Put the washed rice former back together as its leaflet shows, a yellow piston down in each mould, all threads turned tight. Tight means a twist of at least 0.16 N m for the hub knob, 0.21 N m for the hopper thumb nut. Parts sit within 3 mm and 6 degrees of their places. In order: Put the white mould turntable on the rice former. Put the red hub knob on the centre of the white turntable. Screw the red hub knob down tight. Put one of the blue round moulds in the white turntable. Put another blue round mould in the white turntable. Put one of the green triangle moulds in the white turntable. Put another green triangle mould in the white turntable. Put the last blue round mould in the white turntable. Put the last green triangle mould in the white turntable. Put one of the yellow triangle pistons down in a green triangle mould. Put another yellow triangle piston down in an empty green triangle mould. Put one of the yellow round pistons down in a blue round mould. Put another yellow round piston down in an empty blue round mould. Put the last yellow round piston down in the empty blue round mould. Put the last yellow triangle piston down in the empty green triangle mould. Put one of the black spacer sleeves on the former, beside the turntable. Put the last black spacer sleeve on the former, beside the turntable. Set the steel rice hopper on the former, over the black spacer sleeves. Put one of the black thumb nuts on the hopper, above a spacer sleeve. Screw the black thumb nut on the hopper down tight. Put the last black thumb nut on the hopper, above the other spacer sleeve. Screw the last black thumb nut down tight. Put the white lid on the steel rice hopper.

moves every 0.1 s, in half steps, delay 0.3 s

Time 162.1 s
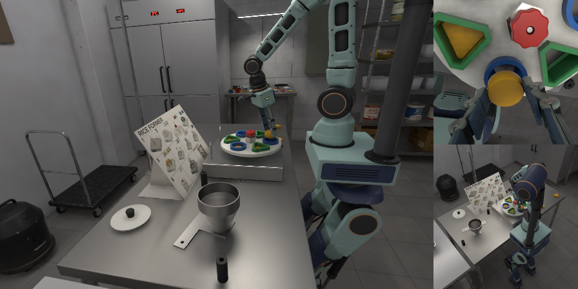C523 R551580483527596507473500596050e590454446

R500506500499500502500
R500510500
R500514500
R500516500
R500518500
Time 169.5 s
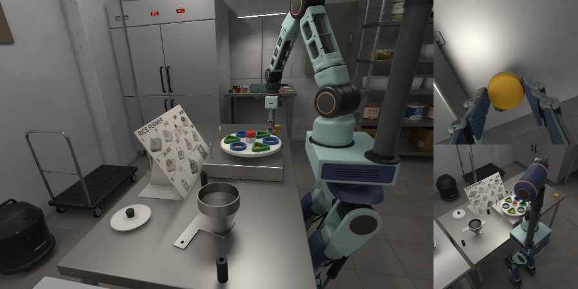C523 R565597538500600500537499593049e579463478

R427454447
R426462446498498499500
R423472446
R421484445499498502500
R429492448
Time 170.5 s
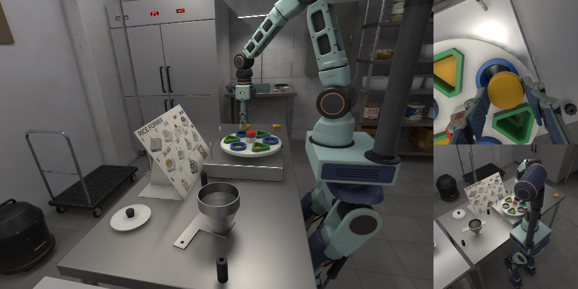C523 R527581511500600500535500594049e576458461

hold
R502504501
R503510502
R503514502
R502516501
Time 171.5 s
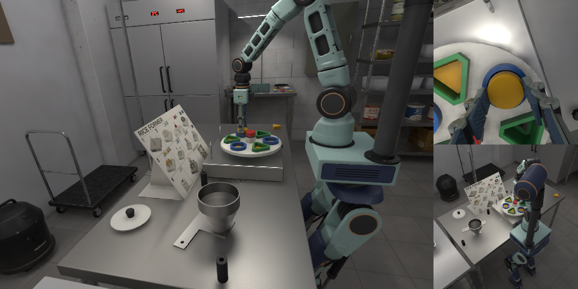C523 R526586510499600500535500594049e574459462

hold
hold
R500502500500500500517
hold
hold
hold
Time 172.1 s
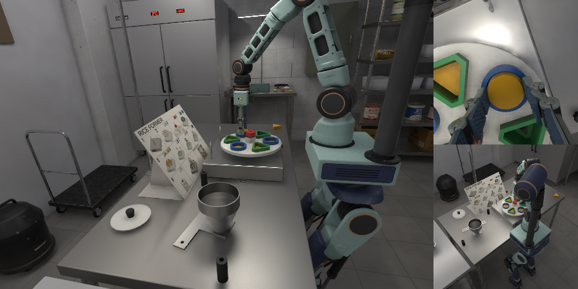C523 R526587510499600500535500594049e574459463

hold
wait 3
R504492505
R510484514
R524482536500504500500
R541486557500508500500
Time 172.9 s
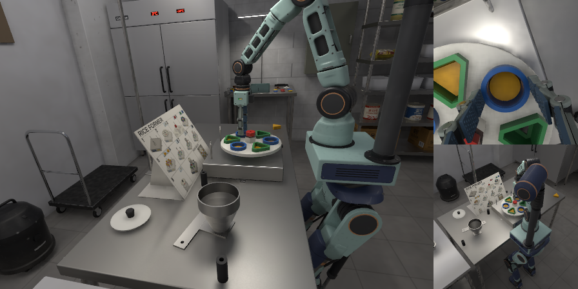C523 R526587510499600500535500594067e574459463

R553494578500510500500
R559502587500510500500
R562510589500510500500
R564514591500510500500
R562518589500512500500
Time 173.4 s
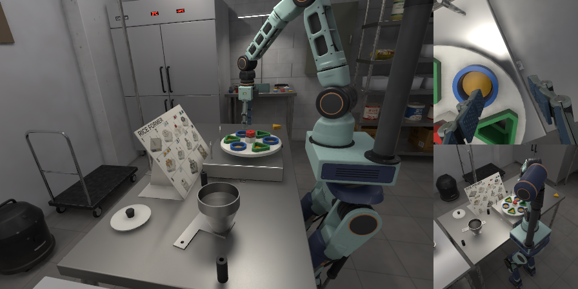C523 R535583525499600500540500591067e576460468

R559520590501512498500
R561520591501510498500
R562520589501510498500
R562522589503510499500
R560526588503510499500
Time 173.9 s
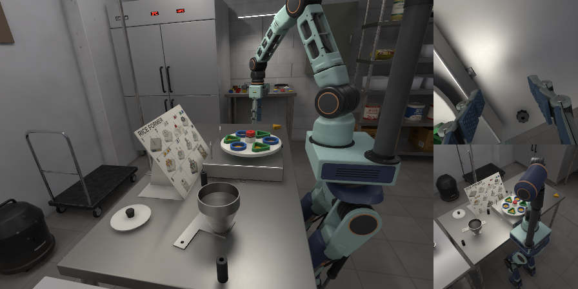C523 R552588549499600499550501587067e575467484

R559528587502512501500
R560528588502512501500
R560528588503510499500
R560528588503510499500
R559530587501510498500
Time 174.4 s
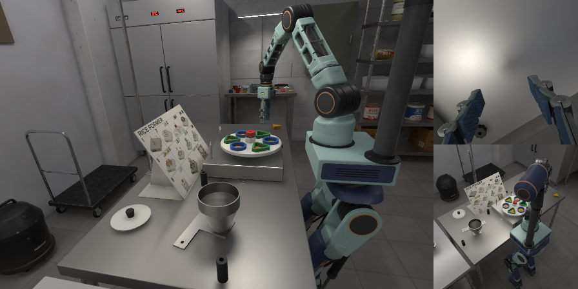C523 R569595573499600499558501581067e578479502

R559530587500510500500
R557528583502510501500
R553526578503510499500
R539520559503508499500
R524512539
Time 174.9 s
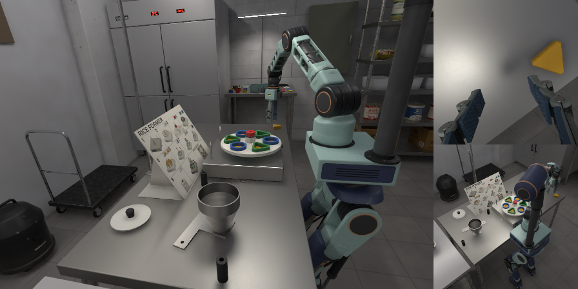C523 R586603597500600499566501576067e586499519

R512504521503502499500
hold
hold
hold
hold
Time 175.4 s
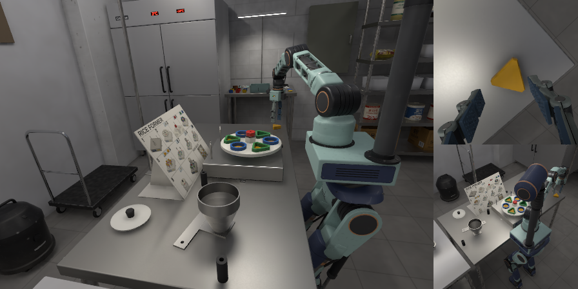C523 R594606609500600499569501572067e590510525

hold
R499510502
R498522503500498500500
R498536503
R498542503500498500500
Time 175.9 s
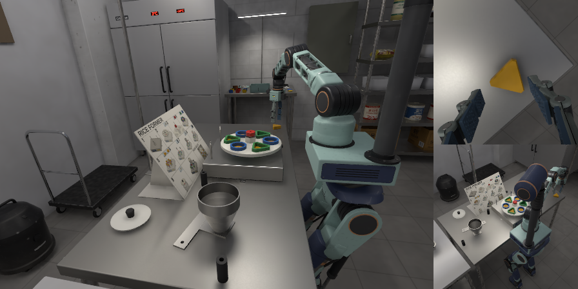C523 R594607609500600500569500572067e589510525

R497538501
R499524502
R500510500
hold
hold
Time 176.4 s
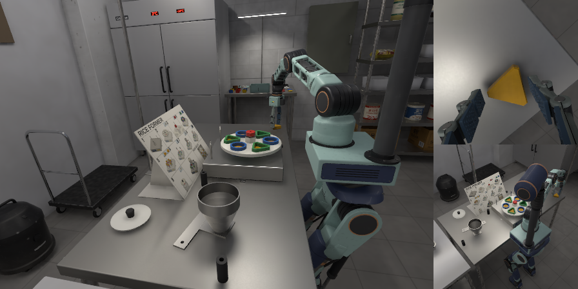C523 R593616610500600500568500573067e589515527

R500498500500500500460
R500500500500500500460
R500500500500500500460
R500500500500500500460
R500500500500500500460
R500500500500500500490
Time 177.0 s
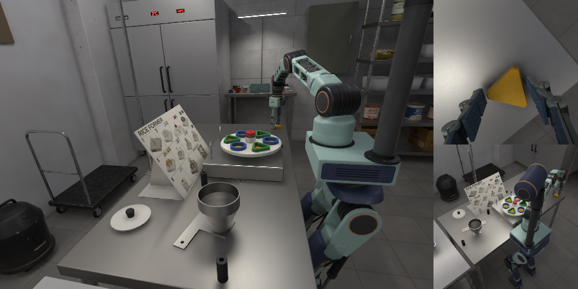C523 R593616610500600500568500573052e589516527

R500500500500500500490
R500500500500500500490
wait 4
R498488499
R498474496
R491460482
R485454463
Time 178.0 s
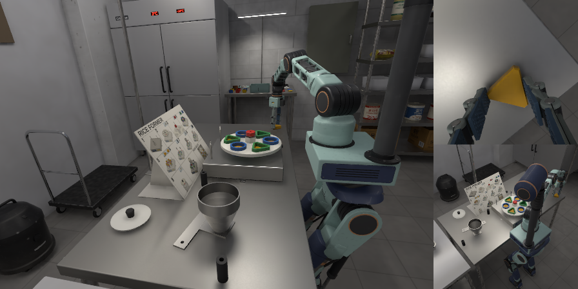C523 R593616610500600500568500573051e589515527

R473454440
R466460423
R462466415
R459468411
R461470409
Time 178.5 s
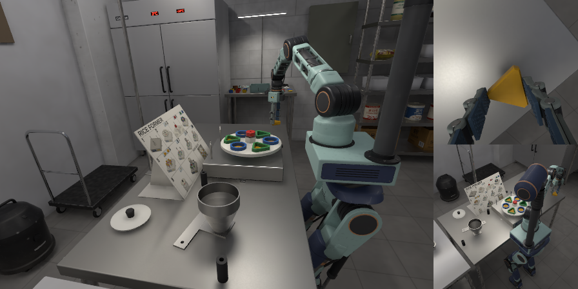C523 R588604597500600501568500573051e585496517

R461468409
R462468411
R461468409497502501500
R461470409
R461470412
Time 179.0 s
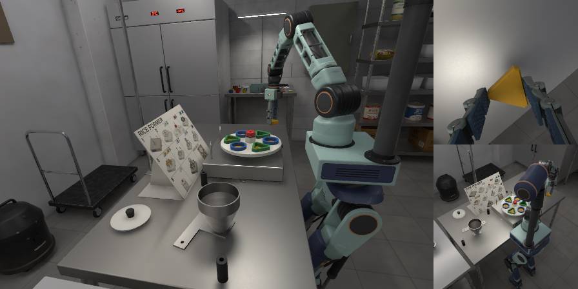C523 R577596573500600501568499573051e580476499

R461472409
R461474409498502499500
R461476409
R459478408
R459478408
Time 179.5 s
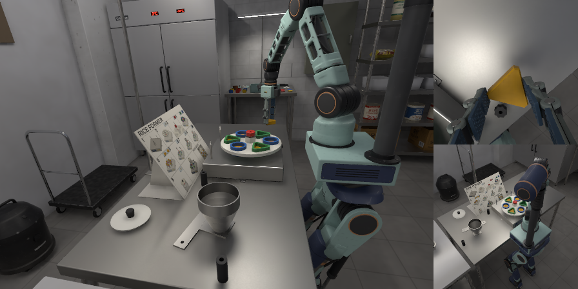C523 R566588548500600501569499572051e579464479

R459478408
R459480408
R461484409
R459490411
R464494419497502501500
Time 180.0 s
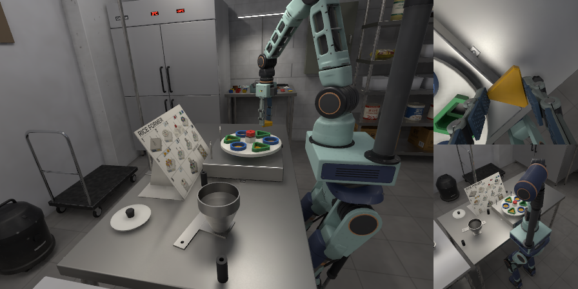C523 R555582523500600501570499572051e584457461

R473498437
R482500459
R491500482
hold
hold
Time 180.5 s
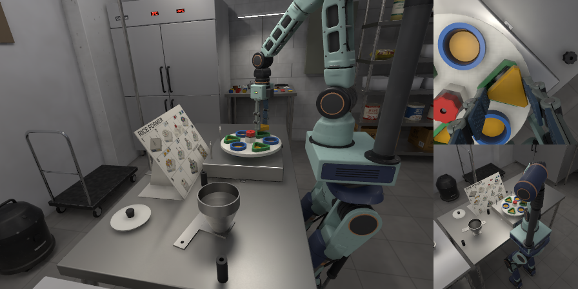C523 R546581504500600500570500571051e589455451

hold
hold
R500504500
R500510500502500501500
R500514500
R500516500
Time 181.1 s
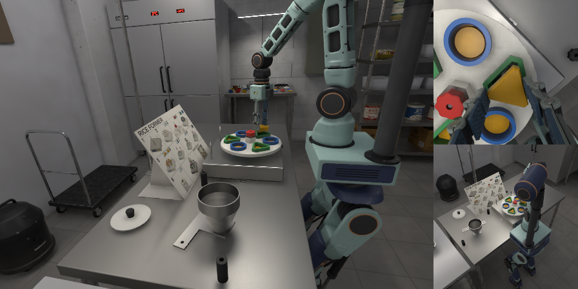C523 R546581503500600500570500571051e589455451

R500518500
R500518500
R500514500
R500510500
hold
